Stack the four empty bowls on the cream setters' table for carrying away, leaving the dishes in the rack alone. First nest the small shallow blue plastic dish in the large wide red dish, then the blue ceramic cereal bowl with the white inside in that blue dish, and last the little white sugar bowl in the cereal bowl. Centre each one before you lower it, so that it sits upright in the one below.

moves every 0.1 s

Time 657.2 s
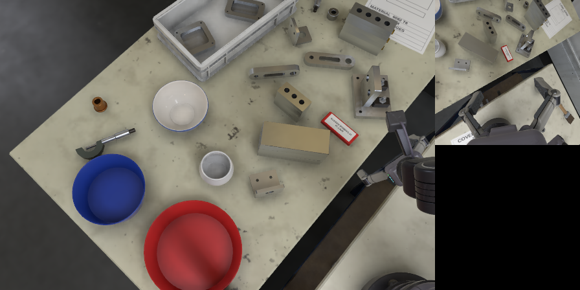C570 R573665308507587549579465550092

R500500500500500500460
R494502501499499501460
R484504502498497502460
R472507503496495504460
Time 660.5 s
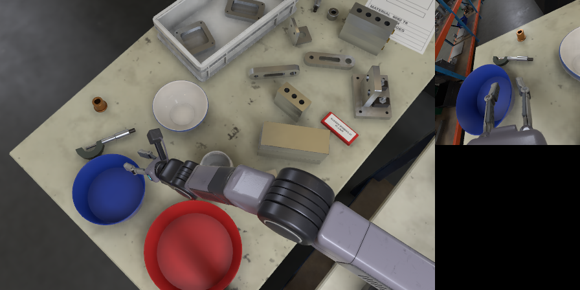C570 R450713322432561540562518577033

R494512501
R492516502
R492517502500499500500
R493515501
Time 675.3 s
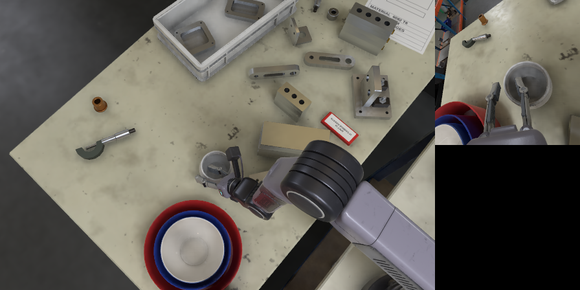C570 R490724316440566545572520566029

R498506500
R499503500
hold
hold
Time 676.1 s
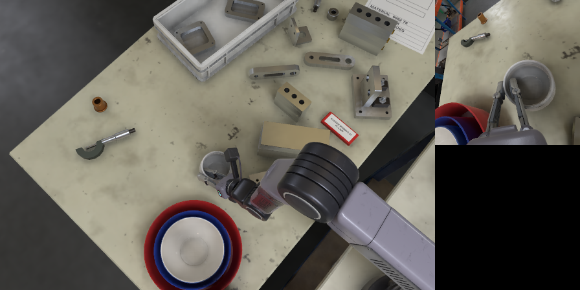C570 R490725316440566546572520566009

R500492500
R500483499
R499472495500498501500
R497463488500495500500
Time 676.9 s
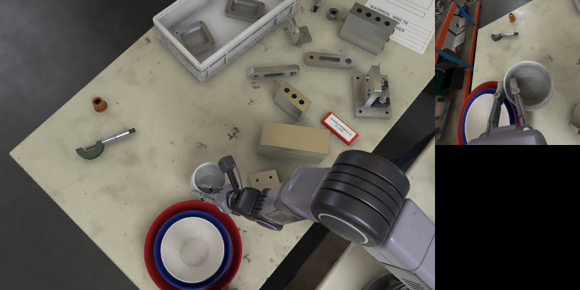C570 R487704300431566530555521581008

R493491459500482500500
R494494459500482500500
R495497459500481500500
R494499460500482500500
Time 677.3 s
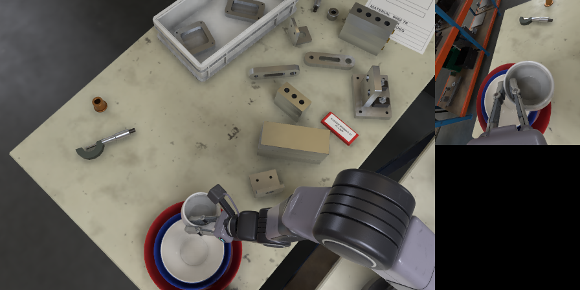C570 R484702281426566509530521593008

R494499462500484501500
R494499463500485500500
R495500470500489500500
R497500480500493500500
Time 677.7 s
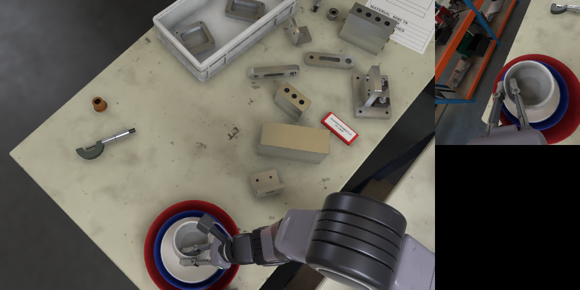C570 R482702267425566495512521597008

R499500490
R499499497
hold
hold
R501508500501499500500
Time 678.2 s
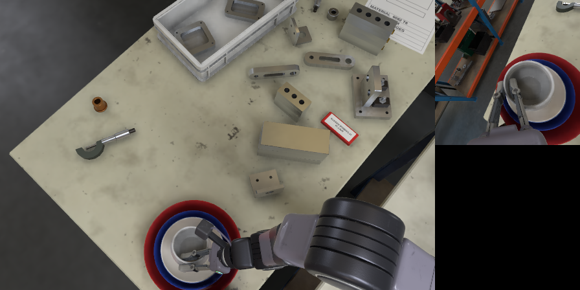C570 R482702265425566494510521597008

R501517499502498500500
R501525499503496500500
R500530500503494499500
R500530501502495499500
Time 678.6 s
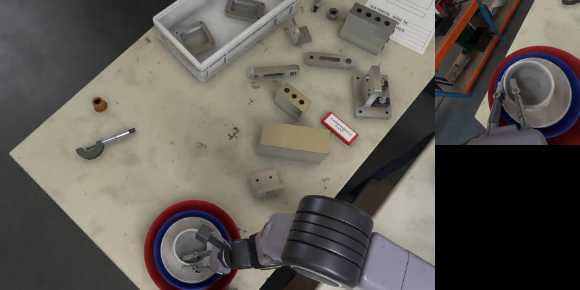C570 R482712265426567491504518598008

R501525500502497500500
R501517500
R500511500
R500507500
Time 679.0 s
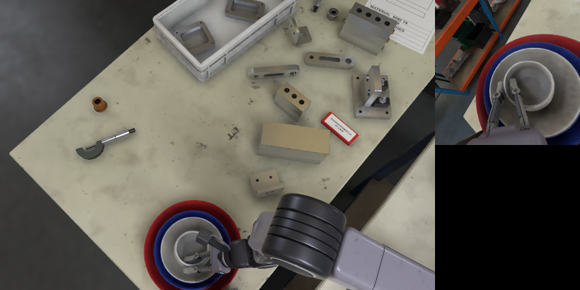C570 R482720265426567490502516599008

R500504500500500500515
hold
hold
hold
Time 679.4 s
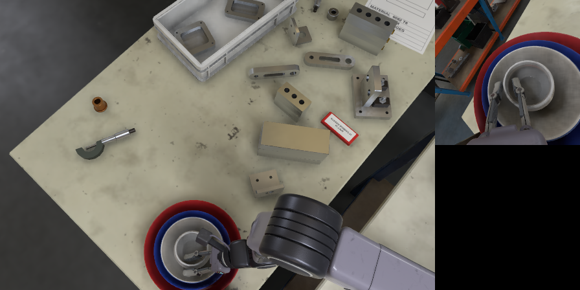C570 R482722265426567490502516599023

hold
hold
R501492501
R502482503
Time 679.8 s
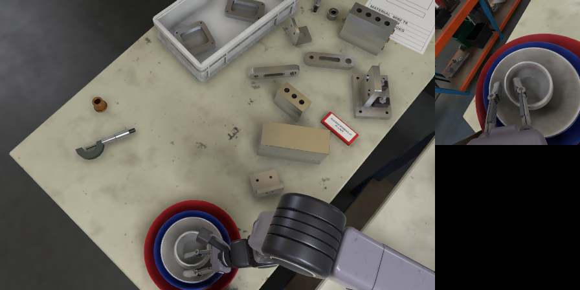C570 R482719265426567490502516599023

R504472505
R508465506500500500540
R513464505500500500540
R516467505500500500540
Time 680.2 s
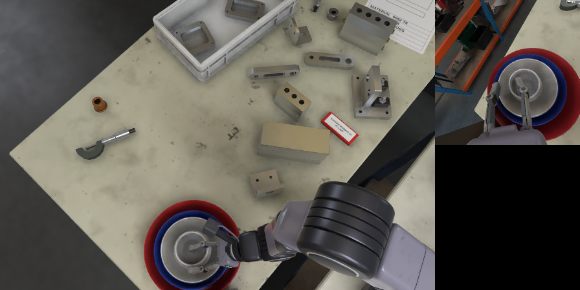C570 R487705268426567491502516599034

R516475504500500500540
R512484502500500500540
R507493501500500500540
R502498500500500500537
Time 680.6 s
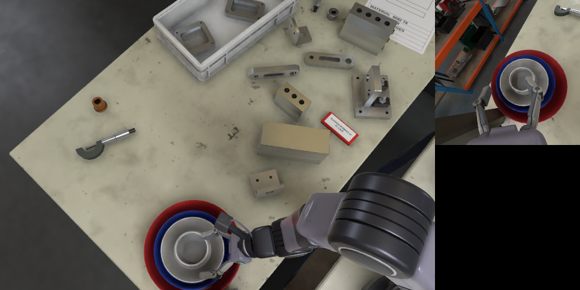C570 R491699269426567491502516599068

hold
hold
hold
hold
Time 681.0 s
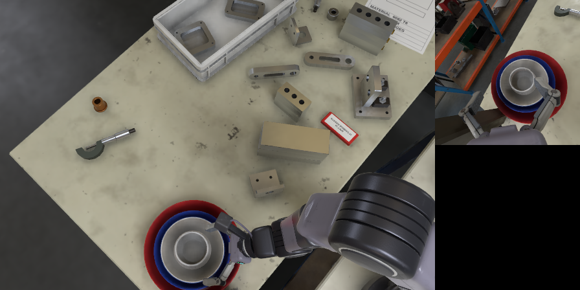C570 R491699269426567491502516599092

hold
hold
hold
hold
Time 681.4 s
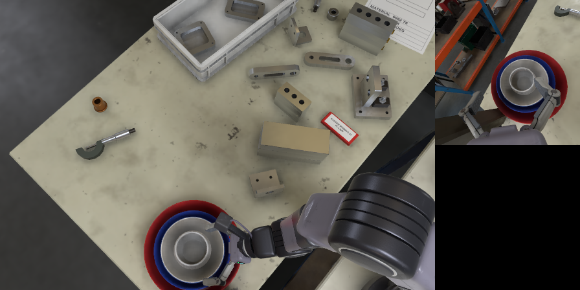C570 R491699269426567491502516599092

hold
hold
hold
hold
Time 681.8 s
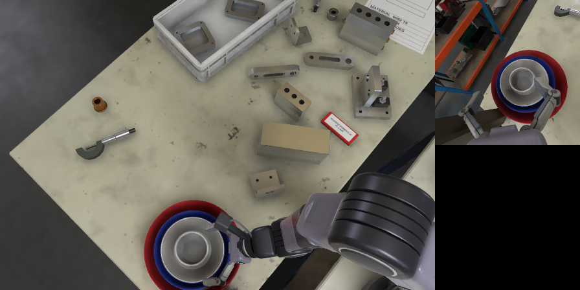C570 R491699269426567491502516599092

done
